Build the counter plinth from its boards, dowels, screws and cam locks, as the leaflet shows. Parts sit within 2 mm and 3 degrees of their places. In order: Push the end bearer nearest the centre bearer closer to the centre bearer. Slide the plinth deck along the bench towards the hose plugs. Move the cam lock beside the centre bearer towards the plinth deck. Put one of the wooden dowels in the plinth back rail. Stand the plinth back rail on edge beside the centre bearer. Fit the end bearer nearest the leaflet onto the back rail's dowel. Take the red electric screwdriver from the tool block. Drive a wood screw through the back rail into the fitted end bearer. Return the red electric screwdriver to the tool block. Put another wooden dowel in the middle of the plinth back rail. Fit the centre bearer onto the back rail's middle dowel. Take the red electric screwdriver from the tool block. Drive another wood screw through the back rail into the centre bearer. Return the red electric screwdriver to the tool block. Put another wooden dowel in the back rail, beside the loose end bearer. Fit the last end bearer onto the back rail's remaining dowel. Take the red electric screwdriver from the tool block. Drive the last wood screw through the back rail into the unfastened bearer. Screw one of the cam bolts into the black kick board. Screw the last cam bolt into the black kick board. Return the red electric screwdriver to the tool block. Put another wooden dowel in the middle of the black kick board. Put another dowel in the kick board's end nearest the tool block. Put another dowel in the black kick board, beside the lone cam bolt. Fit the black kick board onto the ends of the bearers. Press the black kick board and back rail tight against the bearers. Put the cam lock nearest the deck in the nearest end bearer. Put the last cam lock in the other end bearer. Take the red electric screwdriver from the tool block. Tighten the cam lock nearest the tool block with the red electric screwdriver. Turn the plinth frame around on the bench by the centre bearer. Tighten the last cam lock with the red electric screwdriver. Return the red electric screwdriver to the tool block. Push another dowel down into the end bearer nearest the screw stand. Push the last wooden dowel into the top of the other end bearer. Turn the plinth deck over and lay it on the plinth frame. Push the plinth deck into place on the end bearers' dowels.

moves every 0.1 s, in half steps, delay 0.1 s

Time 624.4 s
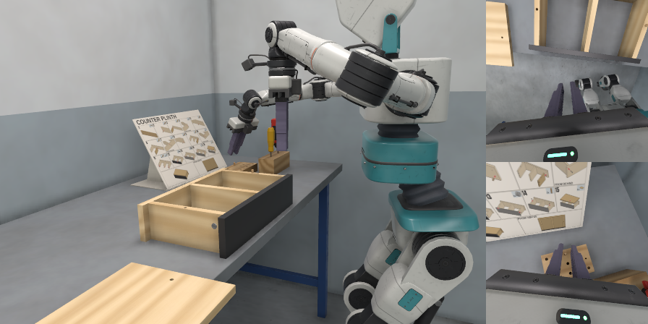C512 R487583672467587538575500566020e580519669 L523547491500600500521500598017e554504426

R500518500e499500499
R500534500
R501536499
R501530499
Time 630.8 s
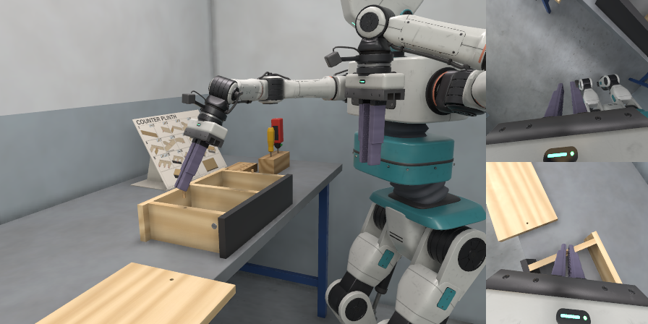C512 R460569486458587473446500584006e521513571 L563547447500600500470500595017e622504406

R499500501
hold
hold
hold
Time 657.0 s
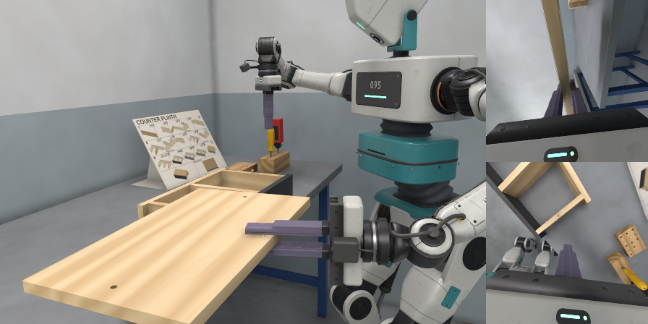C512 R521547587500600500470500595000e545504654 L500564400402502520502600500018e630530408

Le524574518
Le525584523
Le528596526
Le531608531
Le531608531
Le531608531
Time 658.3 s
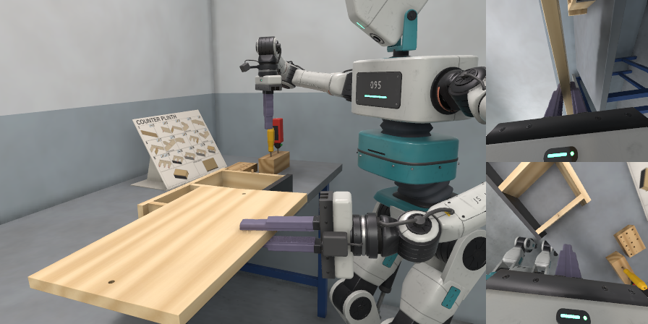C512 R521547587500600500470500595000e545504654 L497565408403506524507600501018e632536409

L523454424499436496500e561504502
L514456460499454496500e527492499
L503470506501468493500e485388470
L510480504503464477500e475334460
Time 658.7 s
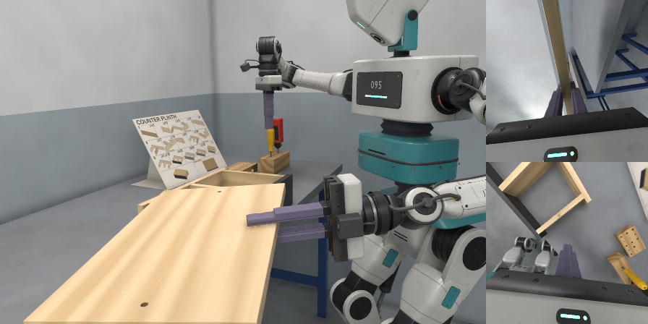C512 R521547587500600500470500595000e545504654 L500559398400507496507600503018e641542411

L527490482503452463500
L548510444504440448500
L568534424507432428500e507388482
L588538413509432412500e517410489
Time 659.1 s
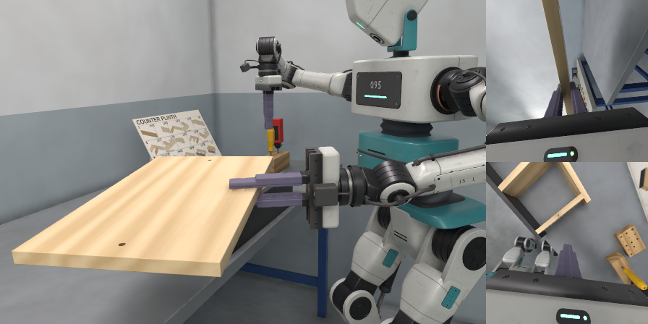C512 R521547587500600500470500595000e545504654 L492550412400505499505600507018e632526407

L608518393506430404500
L622496385509432398500
L626488400515438393500
L622490430517450390500
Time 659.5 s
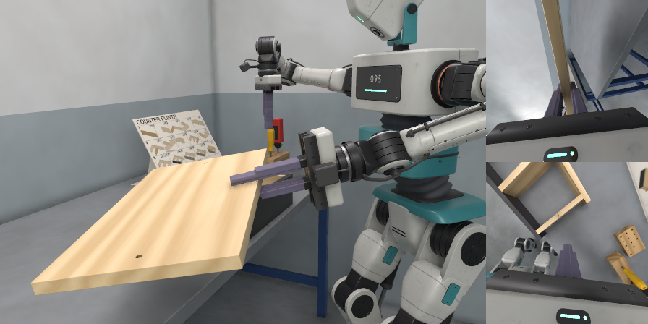C512 R521546587500600500470500595000e546501655 L496548409403522490522597507018e630508406

L603468474519468391500
L572432522519480397500
Re489560486 L593492537525472377500e443470505
L640586533519464354500e439552493
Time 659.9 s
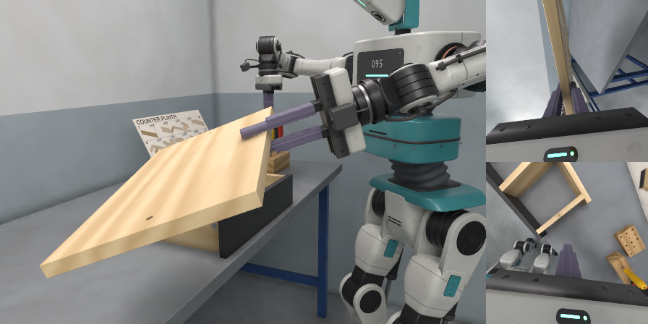C512 R521545588500600500469500595000e546495656 L504535410408538508539591517025e636484407

L626510502492464361500e412606497
Re503520494 L599432401465436371500e364668511
L612408369465422388500e388610507
L621406355478406401500e397604515
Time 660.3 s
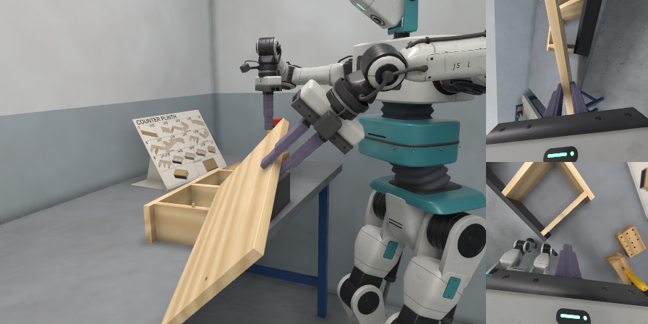C512 R521547588500600500470500595000e545504655 L512543434440575529578562501018e627497407

L633420365493398411500
L625434404506402429500
L608448444517414449500
L564464490521440479500
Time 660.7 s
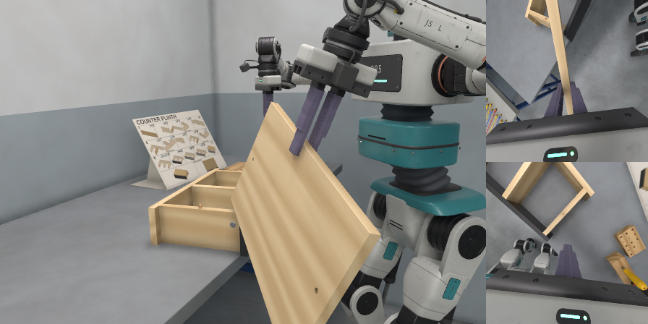C512 R521547587500600500470500595000e544504654 L528535420470595509589525539018e617504408

L521476516517466500500
L506480517514472506500
L510482510513468501500
L510484507511468497500
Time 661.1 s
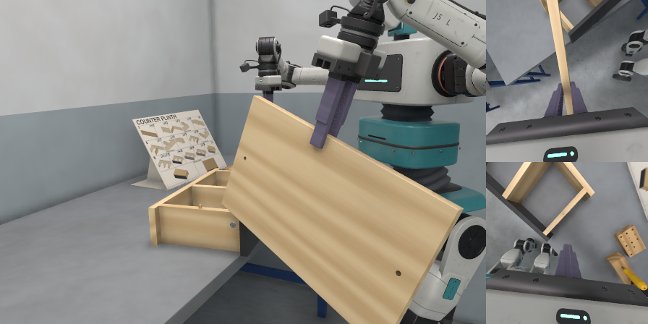C512 R521547587500600500470500595000e544504654 L534532423472595513573512567017e617507408

L507482507510468496500
L501486510510468499500
L503488508508470500500
L504488510510470499500
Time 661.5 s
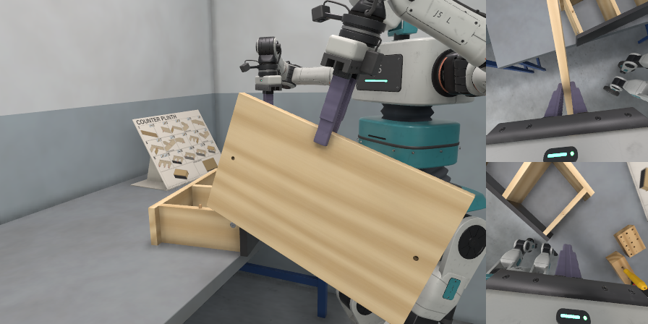C512 R521547587500600500470500595000e544504654 L535532424472595513553504585017e617507408

L504484510511468497500
L501484513511468497500
L500484514511470497500
L500486514511470497500
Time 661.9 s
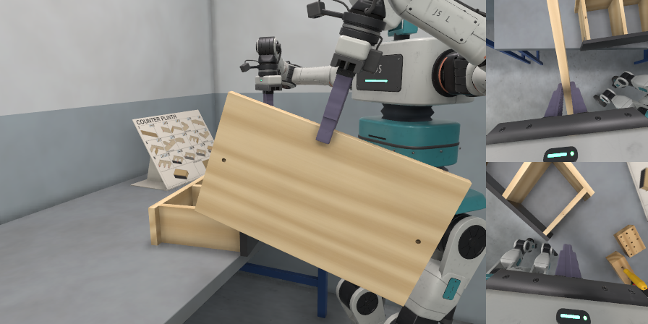C512 R521547587500600500470500595000e544504654 L535530426473595514530495595017e617507408

L499486518511470497500
L497486523511468497500
L497484525513470496500
L496484533514470494500
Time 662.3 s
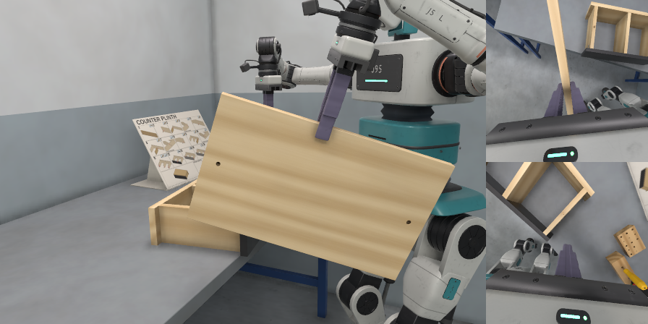C512 R521547587500600500470500595000e544504654 L535529430473595515505486599017e615506409

L493484544517472494500
L490482558520474494500
L488480571523476494500
L484478583528478494500
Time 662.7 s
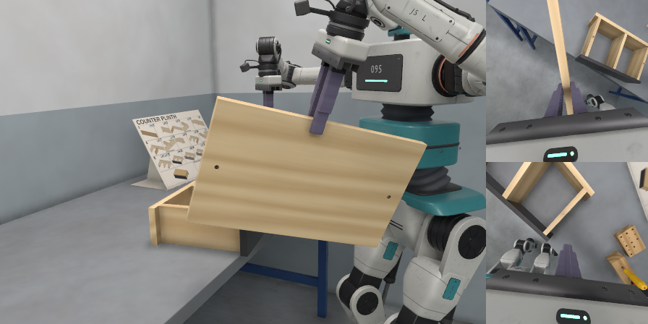C512 R521547587500600500470500595000e544504654 L533528441475595521481474595017e610506410

L481478595530484496500
L480478599533490499500
L481480598535496502500
L483480596538502502500e506470494
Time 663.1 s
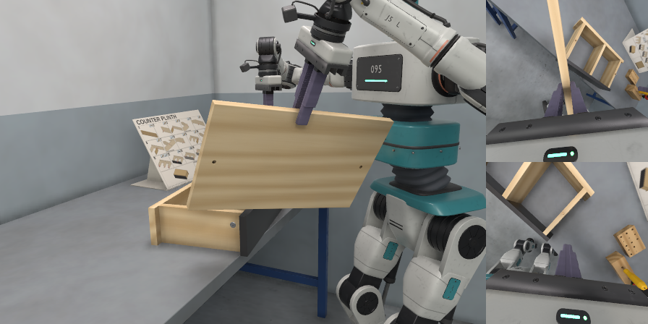C512 R521547587500600500470500595000e544504654 L528525461475589537469456584017e602508413

Re507498499 L484484592538506504500
L484486581538506507500
L484494578538510510500
L486502571538512513500
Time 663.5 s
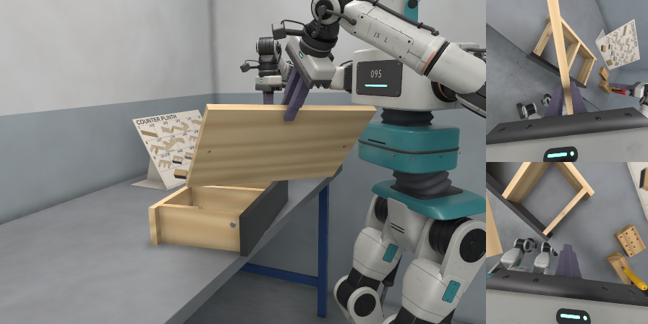C512 R521547587500600500470500595000e545504655 L523524483474574562476433570017e601511414

L488518562538510513500e511552494
Re506502497 L488534557540508514500e517560492
L488548554540506514500e525572492
Re504496499 L490550547541502516500
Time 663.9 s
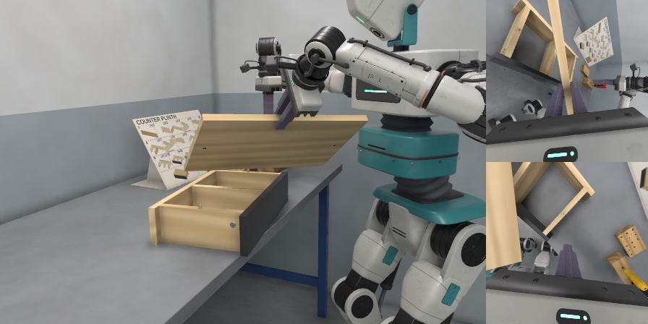C512 R521547587500600500470500595000e545504654 L521532494473557577486418556018e602520414

L491550542542498514500
L494536528537496511500
L499514510
hold
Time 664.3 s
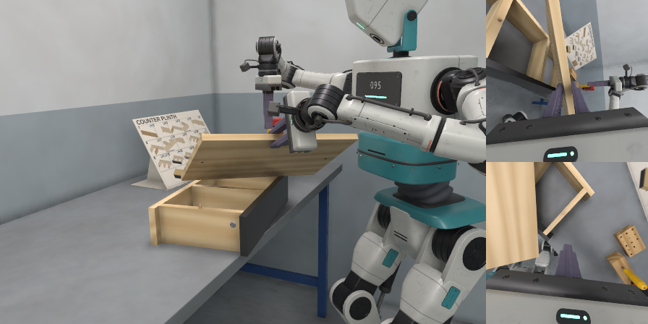C512 R521547587500600500470500595000e545504654 L519543502468537587493407537022e607535414

L501492501510500501500
L501492501513498501500
hold
hold
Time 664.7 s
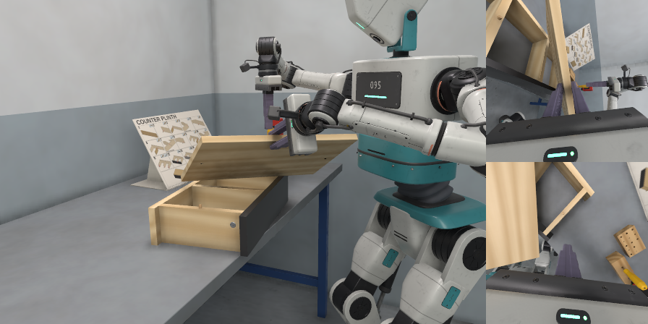C512 R521547587500600500470500595000e545504654 L519543502467536587492407536022e608535414

L497514514524494510500
L493538524537488514500
L491548525540484514500
L489542520534482514500
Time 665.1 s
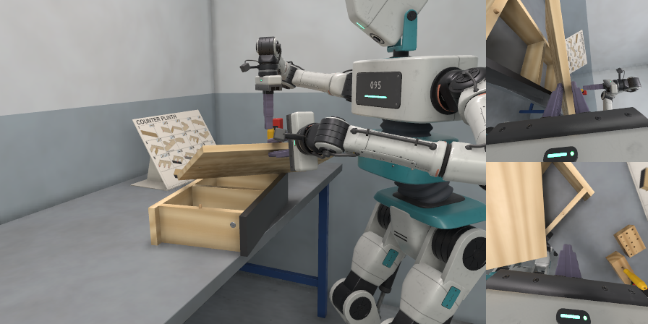C512 R521547587500600500470500595000e545504654 L517549505460521589496402521022e612543415

L489536514530476513500
L489532508525470511500
L490530507523466511500
L493532507520466511500
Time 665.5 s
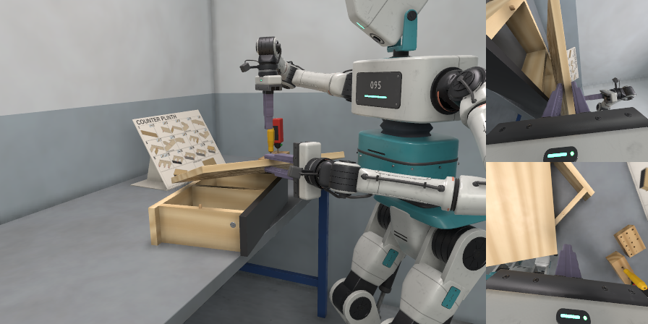C512 R521547587500600500470500595000e545504654 L515560507440502580502400504023e624560422

L491532508520468511500
L493528507520470511500
L494516503516480507500
hold
